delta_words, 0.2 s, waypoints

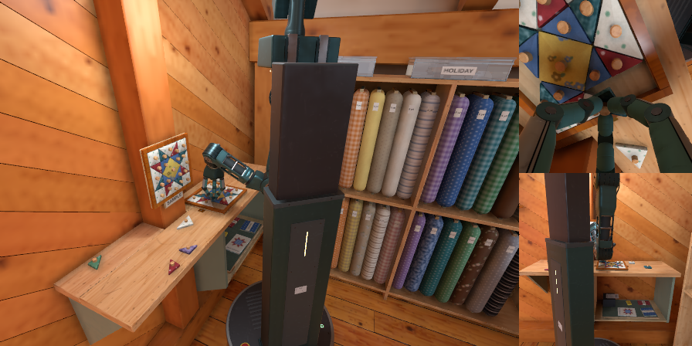R -204 566 990, -8 100 4, 10 5 -99, 8, tips 0 -13 151, 10 6 151, -12 7 151. Base. Camera 635, 0 42 91, 100 -1 0

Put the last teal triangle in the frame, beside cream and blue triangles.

R down 1 tipaway 0 close 8t499508496i494497497m510490493 B500500500
